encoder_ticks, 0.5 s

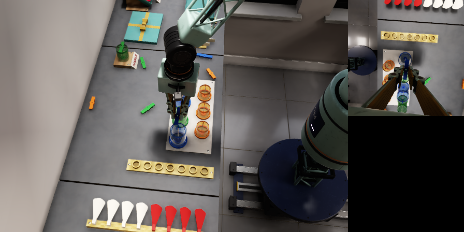R joints -12 34 114 -2 32 -72, 703 135 988, 0 -1 -100, 100 -8 1, 17. Torso joints 159. Base. Camera 650 799 1979, 5 -55 -84, -99 -10 0
1914,2432,3348,2030,2411,1224,17,159,0,0,2048

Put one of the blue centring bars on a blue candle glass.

1895,2439,3351,2046,2402,1178,12,159,0,0,2048
